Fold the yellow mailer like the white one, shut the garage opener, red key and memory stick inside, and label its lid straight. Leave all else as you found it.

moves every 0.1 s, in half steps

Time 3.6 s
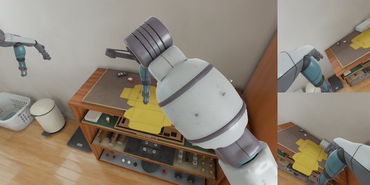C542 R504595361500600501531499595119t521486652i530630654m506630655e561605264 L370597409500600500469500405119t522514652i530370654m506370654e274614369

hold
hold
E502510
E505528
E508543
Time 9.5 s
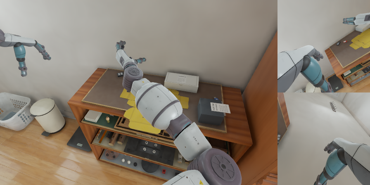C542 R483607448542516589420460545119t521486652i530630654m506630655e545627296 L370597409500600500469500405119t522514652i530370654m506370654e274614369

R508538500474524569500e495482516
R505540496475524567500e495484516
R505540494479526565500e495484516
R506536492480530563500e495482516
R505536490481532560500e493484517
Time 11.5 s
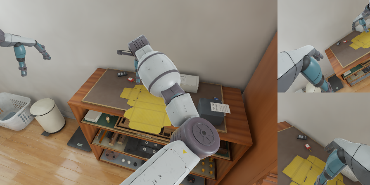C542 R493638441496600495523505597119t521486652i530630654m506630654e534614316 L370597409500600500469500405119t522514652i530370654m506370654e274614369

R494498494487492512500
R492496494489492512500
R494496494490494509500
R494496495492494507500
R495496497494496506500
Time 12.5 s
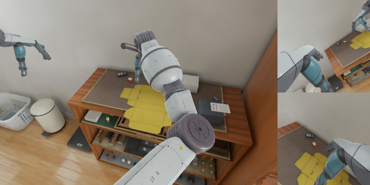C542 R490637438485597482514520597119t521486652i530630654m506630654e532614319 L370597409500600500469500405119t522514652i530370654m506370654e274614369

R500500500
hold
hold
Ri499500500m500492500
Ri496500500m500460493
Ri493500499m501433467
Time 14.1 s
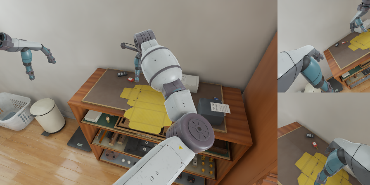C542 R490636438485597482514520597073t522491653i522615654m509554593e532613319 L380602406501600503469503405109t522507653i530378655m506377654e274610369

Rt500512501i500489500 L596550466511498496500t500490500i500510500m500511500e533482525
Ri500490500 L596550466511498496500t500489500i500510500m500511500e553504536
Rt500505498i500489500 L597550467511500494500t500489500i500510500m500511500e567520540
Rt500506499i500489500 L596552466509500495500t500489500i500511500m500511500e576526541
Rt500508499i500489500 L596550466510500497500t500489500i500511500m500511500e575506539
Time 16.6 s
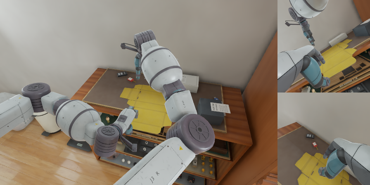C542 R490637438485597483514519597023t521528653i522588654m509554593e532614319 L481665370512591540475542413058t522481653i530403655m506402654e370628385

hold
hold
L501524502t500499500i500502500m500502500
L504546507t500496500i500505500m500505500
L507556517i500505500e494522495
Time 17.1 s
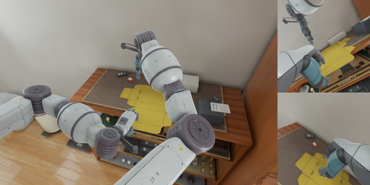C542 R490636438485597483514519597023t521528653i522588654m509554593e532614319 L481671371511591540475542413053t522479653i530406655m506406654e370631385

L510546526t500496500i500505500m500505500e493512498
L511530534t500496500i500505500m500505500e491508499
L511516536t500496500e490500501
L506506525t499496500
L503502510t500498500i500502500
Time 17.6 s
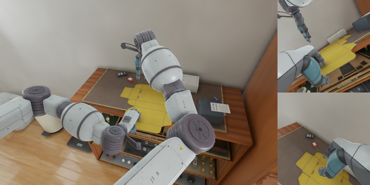C542 R490636438485597483514519597023t521528653i522588654m509554593e532614318 L484677378512591540475542413044t522475653i530412655m506411654e368632384

Lt500492499i500505499m500502500
Lt501487498i500508498m500504499
Lt501489498
L499500503t501484496i500509498m500506498
Lt502476493i500515496m500507498
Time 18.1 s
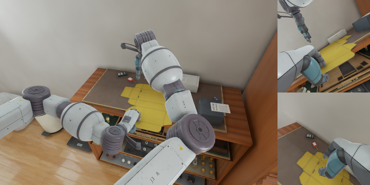C542 R490636438485597483514519597023t521528653i522588654m509554593e532614318 L484676379512591541475542413029t522466652i530418653m506415653e368632385

L501498504t502475493i500515496m500507498
L501498504t503477493i500518495m500509498
L503498503i500517495m500509498
L501498502t501487496i500518495m500510498
L500498500t501488496i499517495m500509498
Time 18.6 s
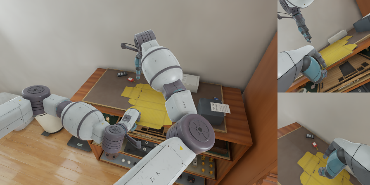C542 R490637438485597483514519597023t521528653i522588654m509554593e532614318 L484675380512590541475543413006t523452649i530426652m506423652e368632385

L500498500t501486496
L500498500t501483494i499516494m500508498
L501496502t501482494i500516494m501508498
L501496502i500517494m501509498
L501496502t502482493i500517494
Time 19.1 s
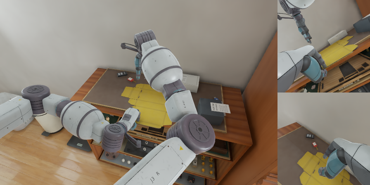C542 R490636438485597483514519597023t521528653i522588654m509554593e532614318 L484674380512591541475543413003t522451649i529429653m506426653e368631385

L501498502t502481493i500518494m500509497
L501498504t502480492
L501498504
Lt502479492i500518493m500509497
hold
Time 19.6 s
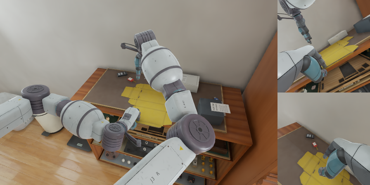C542 R490636438485597483514519597023t521528653i522588654m509554593e532614318 L484673380512591541475542413001t522451650i530430654m506428653e368631385

hold
Lt502477491i499519492m501509496
L496500501496498501500
L468498499489498504500e471496507
L439496498479500507500e441496512
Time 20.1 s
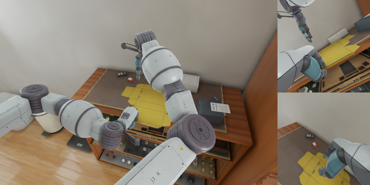C542 R490637438485597483514519597023t521528653i522588654m509554593e532614318 L480673380510592537475538411001t521451650i529431654m507428654e366630385

L420494498473500508500e420500513
L413494496471500509500e415500510
L413494496471500507500m500511495e414498506
R502502499 L415496495469500510500e415498504
L415494497469498510500e416498499
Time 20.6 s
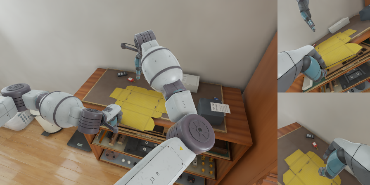C542 R490637438485597483514519597023t521528653i522588654m509554593e532614319 L460672378504599516472517405001t521451651i529432653m506428654e344630388

L414494500469498510500e415496495
L414496500469498510500e416496493
R496502501 L413496498469500510500e415494491
R478512511494504500500 L415496497471500509500e417492488
R459524523490510501500 L416496499471500509500e417492484
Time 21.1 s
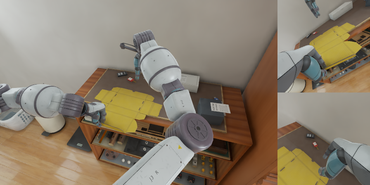C542 R487638439484597481515522596023t521528653i522588654m509554593e531614320 L435670376496599489472488405000t521451651i529432653m506428654e321629386

R436534537487516504500 L419496502471498509500e423492482
R429540541487520504500 L427498502475498508500e434492483
R434538537488518502500 L456500499483500505500
R452528528490514501500 L485500498492500502500
R475512514 Lt503476490m500511495
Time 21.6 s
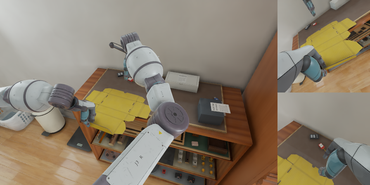C542 R472646448478594473528533590023t521528653i522588654m509554593e517615333 L422669376492597476473474407000t521451651i529433653m506429654e307627383

hold
hold
hold
hold
hold
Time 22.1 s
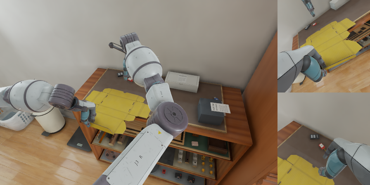C542 R472646448478594473528533590023t521528653i522588654m509554593e516615333 L423669376492597475473474407000t521451651i529433653m505429654e308627383

L499502503
R499500503
L498502501
hold
hold
hold
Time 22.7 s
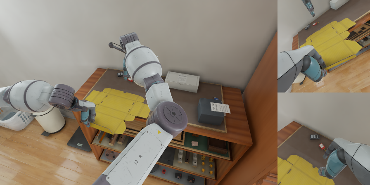C542 R471646448478594473528533590023t521528653i522588654m509554593e515615334 L423670376492597475473474407000t521451651i529433653m505429654e307627383

L502500512498492501500
L504502526498488501500
R500502500 L505502530498486501500
L505502528500488500500
L503500516500492500500
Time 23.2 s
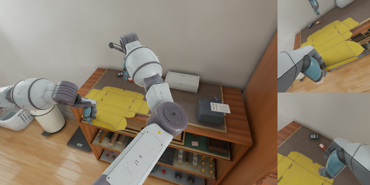C542 R471647448478594473528533590023t521528653i522588654m509554593e515615333 L424670381494596474481474405000t521451651i529434653m505429654e309628383

L502500506
hold
hold
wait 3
L502500499
hold
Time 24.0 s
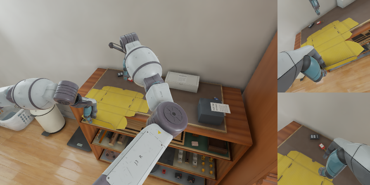C542 R471647448478594473528533590023t521528653i522588654m509554593e515615333 L424670382494596474482474405000t521451651i529433653m505429654e309628384

Lt504476490i501515494m501512494
hold
hold
R501514502494500502500 L497508499501494502500
R502530506487500504500 L497516499501490502500
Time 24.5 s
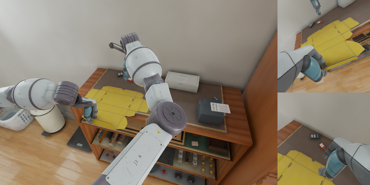C542 R472648448477593471528535589023t521528653i522588654m509554593e515615334 L424670381494597475484474405000t521451651i531434653m506429654e310628384

R502540508483500505500 L497526499498492501500
R502540508485500505500 L497532499
R501540502488500502500 L497534497e499508496
R499542496492500500500 L498530494
R498544492 L499516496500498500500
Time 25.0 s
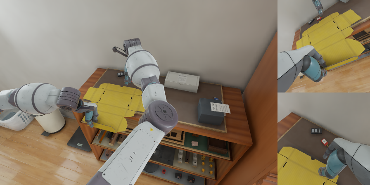C542 R472659449474588460526546585023t521528653i522588654m509554593e509618338 L424678381495596474486474404000t521451651i531434653m506429654e309631383

R498546488 L499508498
R497538484
R495530478
R492518475e523512480 Lt505475490i498514494
R492508475
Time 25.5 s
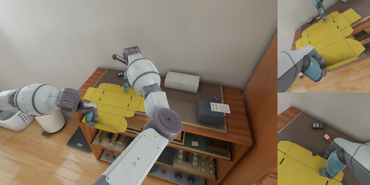C542 R470667443474588461527545585023t521528653i522588654m509554593e512624334 L424678381495597474487474404000t522451651i531434653m506429654e309631382

R495502483
hold
hold
hold
R499502496513500496500 L501494502
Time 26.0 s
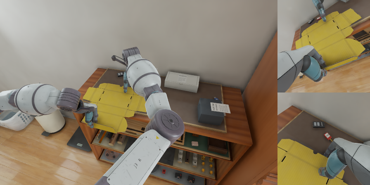C542 R470667442474589461527545585023t521528653i522588654m509554593e514624333 L424678381495597474487474404000t522451651i530434653m506429654e309631382

R500504492529500491500 L501486502
R500508487537500491500 L501482502
R498506486537500491500 L503484501
R496510487536500489500 L501486502
R494510489536498489500 L501484502
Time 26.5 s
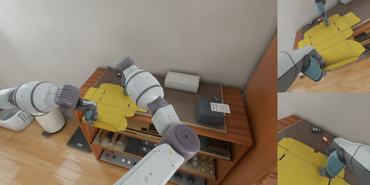C542 R470669441483598489530516594024t521528653i522590655m509554593e525631321 L424674381495597474487474404000t522451651i530434653m506429654e309630383

R494512489537498491500i500498500e537524451 L501484502
R496512489537500491500t500499500e535524451 L501484504
R496510487539500490500t501500500i500497500 L501484504
R495510485538500488500t501504500i501494499m500500498 L501486504
R495506483538498488500t501507499i501490498m500499496 L501490504
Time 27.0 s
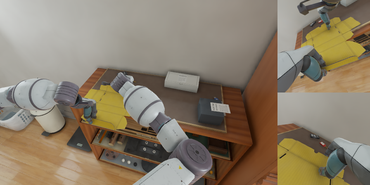C542 R469670439494597524529479593023t521530653i522592655m509554592e533637309 L424670381495596474487474404000t522450651i530434653m506429654e310628384

R493502479539498490500t501508499i502488498
R492500473539500490500i501490498m500500496
R487500466536500489500t500502500i501492499m500500496e514538452
R484502461529500491500t500499500i501493499m500500496e513532456
R485502459519498494500t499491501i500497500m499501505e511526463
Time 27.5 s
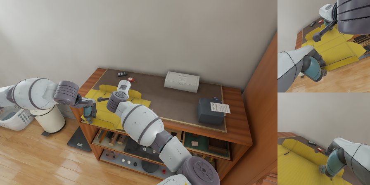C542 R467668432502586551525450583016t522536652i522591654m509554586e537646297 L424669381495596474487474404000t521450651i530434653m506429654e310628384

R489506472510498497500e505518477
R497504490504500499500i501496500m500501506e501506491
Ri501494500
Ri501493500
R499504498
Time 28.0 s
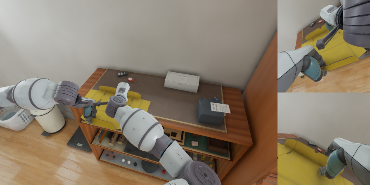C542 R466668429503584554525447581024t521529653i522591655m509555593e538648294 L424669381495596474487474404000t521450651i530434653m506429654e310628384

R497504484492502502500t501498501i501492499
R495504470487504504500
R494504468479504507500i501492499
R494506473475502508500t500499500i501492499
R497506484481500506500i501491499
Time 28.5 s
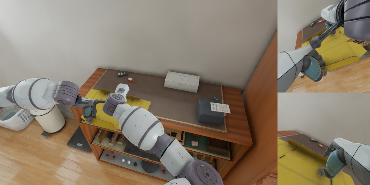C542 R464668423499591542529460587024t522528653i522591655m509555593e539646294 L424670381495596474487474404000t521450651i530434653m506429654e310628384

R501502496e502486508 Lt506476490m501512494
R506484511i501491498e500482515
R507466523497500499500i501491498e500476519
R507452523495492497500e505464517
R505450517492482496500
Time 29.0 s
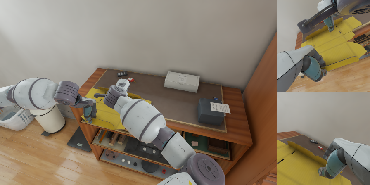C542 R465662425498592539526462589022t522527653i523584654m509555593e540641297 L424669381495596474487474404000t522450651i530434653m506429654e310628384

R505466509492472494500i500498500
R504484505491466492500i499501500
R506494505491464492500i499505501
R502496506492462494500i499506501
R502496506492462494500e515460495
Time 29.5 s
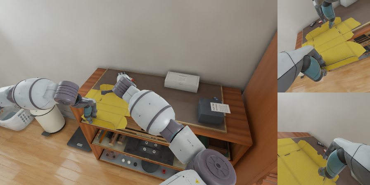C542 R466658427494595531497468595023t522527653i522586654m509555593e544631296 L424669381495597474487474404000t522450651i530434653m506429654e310628384

R501496504492462494500
R504492505491462492500t500501500
R501496504491462492500
R499496504492464494500
R499496504492464494500
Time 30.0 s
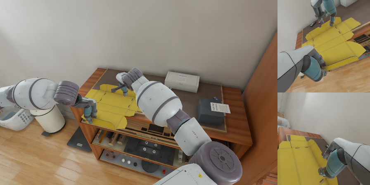C542 R465657427492597521460477589023t522528653i522588655m509555593e545623298 L424670381495597474487474404000t522450651i530434653m506429654e310628384

R500494506492462494500
R499494504491462492500
R499496503491464492500
R499496503493464492500e486484528 Lt506475489m501513493
R499500503493462492500
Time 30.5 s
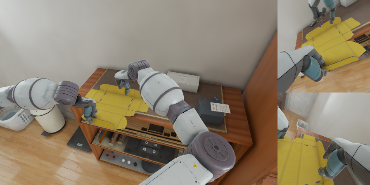C542 R465656427494599513434486574023t522528653i522588655m509555593e542619304 L424670381495597474487474404000t522450651i530434653m506429654e310628384

R499498504491462492500
R497498505491462492500
R499500504491464492500
R497500503491464492500
R497502503491464492500
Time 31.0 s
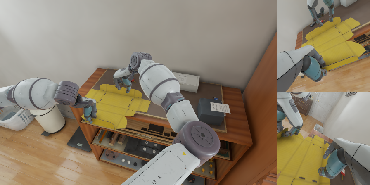C542 R465655428498600504411496545023t522528653i522588655m509555593e535618314 L424669382495597474487474404000t522450651i530434653m507429654e310628384

R497510503493468492500
R499522503494474494500
R499542503496486495500e484506516
R500560500
R502564499
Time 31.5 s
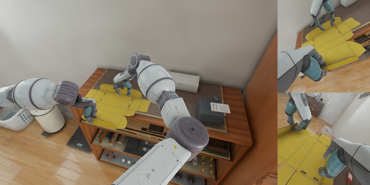C542 R465665428502600501405502531023t522528653i522588655m509555593e530620320 L424670382495597474487474404000t522450651i530434653m507429654e310628384

R502558499
R501534502500500500500
R498514501
hold
hold
hold
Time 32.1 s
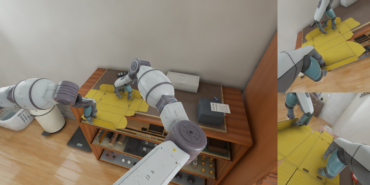C542 R465671428502600501405501531023t522528653i522588655m509555593e529624319 L424669382495597474487474404000t522450651i530434653m507429654e310628384

R502506499
R502512499 Lt507475489
R502518499i500501500
R500522500
R502524499
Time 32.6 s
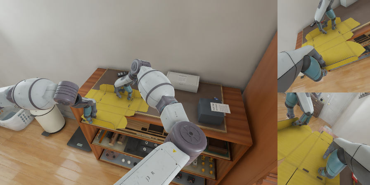C542 R465671429501600502405500532023t522528653i522587654m509555593e529625319 L424669381495597474487474404000t523451651i531434654m507429654e310628384

R502526499
hold
Ri500502501
Rt499499500
hold
Ri499503501 L501498502500500500500
R502528499 L502482499510508499500
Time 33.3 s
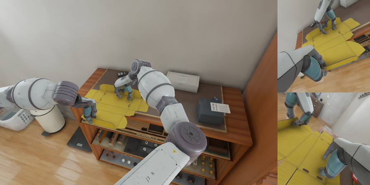C542 R465671429500600502405500532023t522528653i522587654m509555593e529625319 L424669381495597475486475404000t523451651i531434654m507429654e310628384

R502530499 L502466499522516495500
Ri499504501 L503454501529520493500
L502452508527520494500e479470500
Ri499505501 L506444519518514497500e491462505
L510436532506508498500e502458508
